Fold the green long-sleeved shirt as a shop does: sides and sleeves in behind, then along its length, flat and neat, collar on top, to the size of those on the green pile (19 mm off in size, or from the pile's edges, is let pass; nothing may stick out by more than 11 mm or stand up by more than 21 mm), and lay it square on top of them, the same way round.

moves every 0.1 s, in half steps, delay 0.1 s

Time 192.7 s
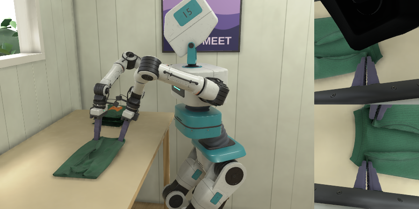C515 R419646625485599497481494402004e460549689 L452645619465594502519505598004e493544556

R500508500 L501508496
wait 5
R500500502 L500498498
R501488504 L502488500
R501480506502500500500 L503480505500500498500
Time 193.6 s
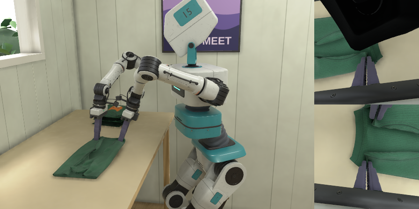C515 R419645625486599497481494402004e460549689 L452645619465594502519505598004e493543555

R500474508 L504476509502500498500
R502472509502500498500 L502474511
R502472511502500498500 L502472511
R501470513504500499500 L501470513502500498500
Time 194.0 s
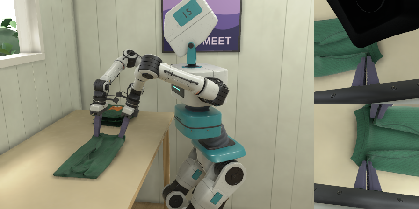C515 R419640627486599499481496402004e461546691 L452640621466594503519504598004e494541555

R503468517506500499500 L503470515504500499500
R502466519506500499500 L504468517506500499500e506486499
R504466521504500499500 L506466522506500499500e508484502
R505464524504500499500 L503464525506500499500e505488503
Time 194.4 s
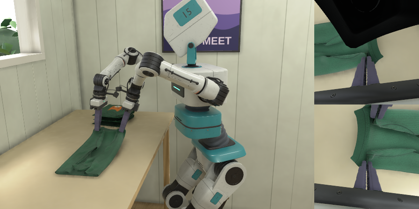C515 R420633631486599502481500402004e463543692 L453633624467594505518501598004e495539555

R505464526506500499500 L505464526504500499500e505490505
R504462528506500499500 L506462528504502499500e505488507
R506460530506500499500 L506460530506500499500e505488507
R507458532506500499500 L505458532507500497500e504488509
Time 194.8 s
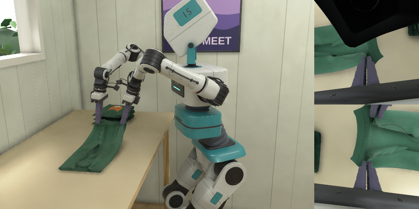C515 R421625636487599506481503402004e465538696 L454625630467594509519497598004e497536556

R505460532505500497500 L505460532
R504476519 L504476519504500499500
R501492506502500500500 L503492507502500500500
R500500500
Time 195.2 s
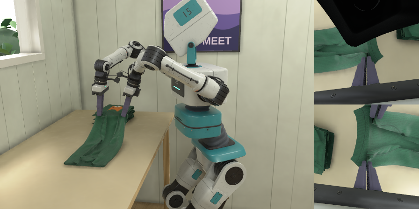C515 R422617642488599509482506402004e468535700 L455617636468594512518493598004e497534558

hold
hold
hold
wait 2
R503490515502500498500 L503492515504500499500
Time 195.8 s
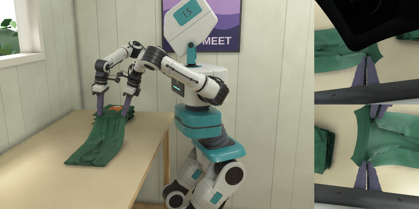C515 R422617642487599509482507402004e468535700 L455616636468594513519493598004e497533558

R506482530504500499500 L506482530506500499500
R507478536506500499500 L507478536506500499500
R507478536509500498500 L507478536506500499500
R507478534507502497500 L507478534506500499500
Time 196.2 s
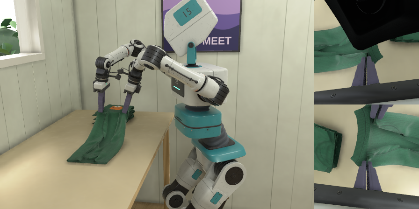C515 R423613649488598513482511402004e469533703 L456613642469594516518489598004e497533560

R507478534506502499500 L507478534506500499500
R507478534506500499500 L508478537508502500500
R507478534506500499500 L507478536508500500500
R507478534509500498500 L507478534507500497500
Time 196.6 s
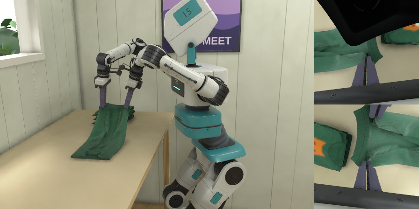C515 R425608656489598518481515403004e472531707 L458608650469593521519484597004e497533563

R507478534509500498500 L507478534507500497500e504494519
R507478534506500499500 L507478534508500500500
R507478534506500499500e515488514 L507478536508502500500
R507478534507500497500e516486512 L507478536506502499500
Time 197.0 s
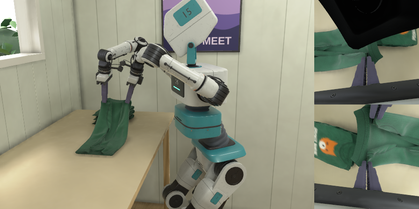C515 R426603664490597523482520404004e475530710 L459603658470592526518479596004e498532567

R505480532507500497500 L505480532506500499500
R504488519 L506488520
hold
R500498500
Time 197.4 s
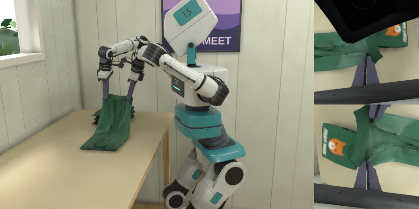C515 R428600669491596526482524405004e477528713 L460599663470591529518476595004e498532571

L498500500
hold
hold
hold
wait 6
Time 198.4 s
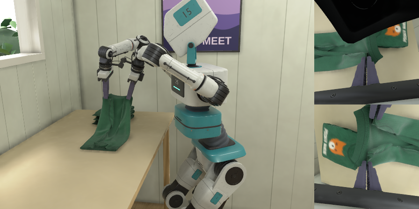C515 R428599669491596526482524405004e477528713 L460600663470591529518476595004e498532571

R496498483502500502500 L496496483
R491494467 L493494466
R488494459502500502500 L490494459502498502500
R490496461 L490494461
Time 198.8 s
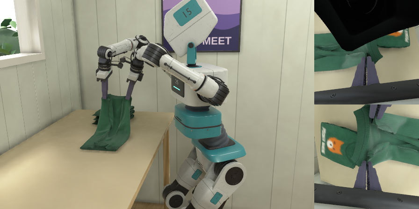C515 R427599666490596527482525405004e476527709 L459599659470591529518476595004e498532567

R492496463499498504500 L492496463
R490496463 L492498463500500502500
R490498463499500504500 L492498463
R492500463 L492498463e509496469
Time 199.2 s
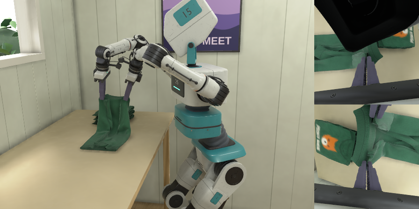C515 R424598656488596527482524405004e474527701 L457598650468590529518476595004e499531559

R491498465500498502500 L491498465500500502500
R491498467501498504500 L493498468
R491500467 L493500466500498502500
R491500465 L493500466
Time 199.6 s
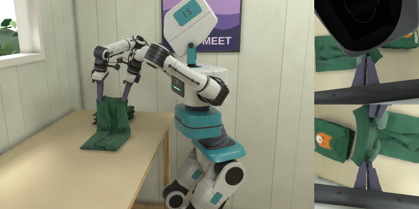C515 R422598648486595527482524405004e472527694 L455598642467590529518476595004e500531552

R493502468502498502500 L493502468502500502500
R492508470503498505500 L492508470503500503500
R492514470 L492514470503498503500
R492520470501500504500 L494520470503498503500
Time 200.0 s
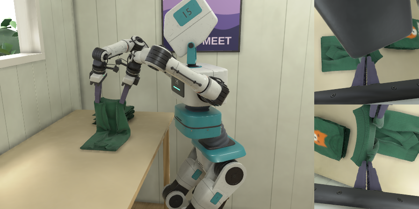C515 R421599641484595528482526405004e471528687 L454599635465589530518475595004e502532545

R492524472503500505500 L492524472
R492528472503498503500 L492528472503500503500
R492532472503498503500 L494532472503500503500e506512471
R494534472503498505500 L494534472503498503500
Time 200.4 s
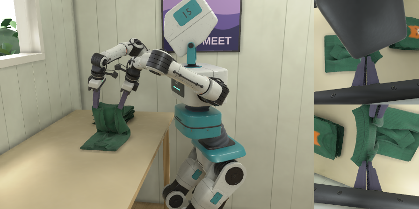C515 R419604635482594530482527405004e469531679 L452604629463587532518473595004e503536538

R493534474 L494534472503498503500
R493536474502500502500 L493534474503500503500
R491534474503498505500 L493534474502500502500
R493532474503498505500 L495532474502498502500
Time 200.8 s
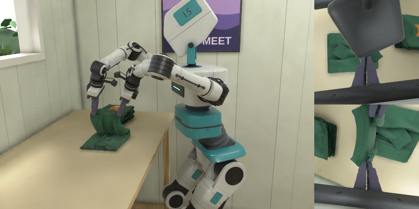C515 R417613629479592532482529406004e468535672 L450612622460585534518471594004e504539532

R495528476 L497530475503498503500
R495528476502500502500 L495528474
R493530474503498503500 L495530474502500502500e508512481
R493530474 L495530476502500502500
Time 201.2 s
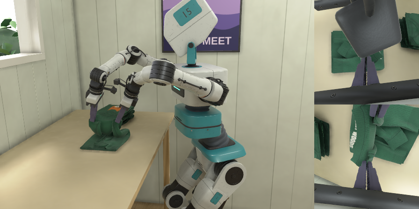C515 R416619623477591534482530406004e467540666 L449619617458584535517470594004e505544526

R495528476502498502500 L495528476502500502500
R495528476501500504500 L495530476503498503500
R495530476502500502500e495534474 L495530476
R494530478503498503500 L495530476502500502500
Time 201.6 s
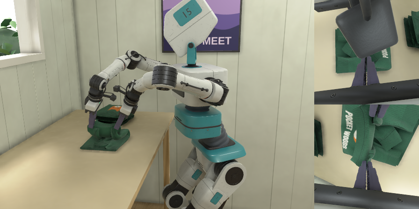C515 R415626618475590535482531407004e467545659 L448626611456582536517468593004e507547522

R494532480 L494530478502500502500
R494530478502498502500e497536475 L496530479
R494530478502498502500e497540477 L496530479504498501500
R494532478502500502500e502540474 L496532479
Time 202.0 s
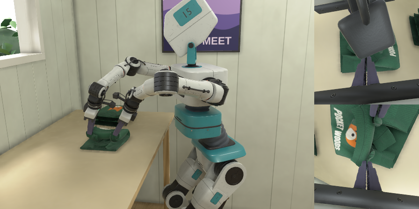C515 R414633613474589537483533407004e466553653 L447633606455581537517467593004e508552518

R496532479501500504500e502538474 L496532479502500502500
R496530481501498504500e503536478 L496530481502500502500
R496518489502498502500e501526484 L498518489
hold
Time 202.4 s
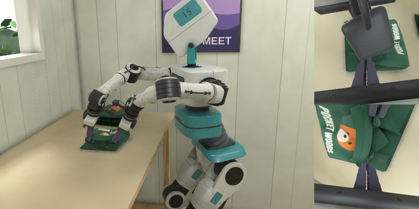C515 R413639609472588538482534408004e467562648 L446639602454580538517466592004e510558515

hold
L500500500500500500500
L500500500
hold
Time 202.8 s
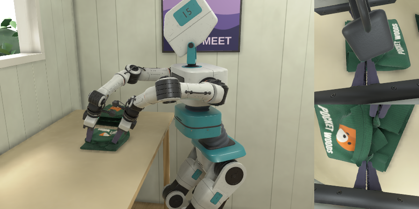C515 R413639609472588538482534408004e467563647 L446639602454580538517466592004e510558514

hold
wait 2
R500498500494500501509 L500498500494500501510
R500496500487500501522 L498494502487500503523
R500494502485500501500 L497492503485500505500
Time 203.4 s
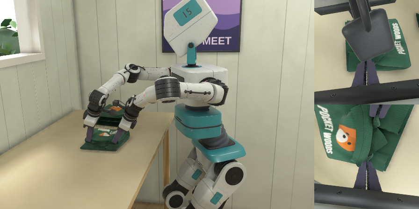C515 R413639609471589535482531407004e466562649 L446639602453581535517469593008e509557515

R502494500484500501536 L498494502487500503521
R504494501484500501500 L498494502487500503500
R505496503485500501523 L497494503485500503519
R505496505487502501500 L498496508485500503500
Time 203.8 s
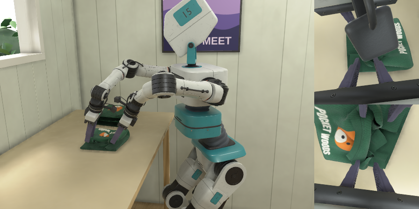C515 R413638609470592524482520404050e463557658 L446638603451583527518480596050e506554519

R505496507487502501518 L498498508487500501519e483480531
R504496509487500501500 L496496509490500500500
R506498510490500500519 L496496511489500502518
R507500508490500500500 L497498512489500502500
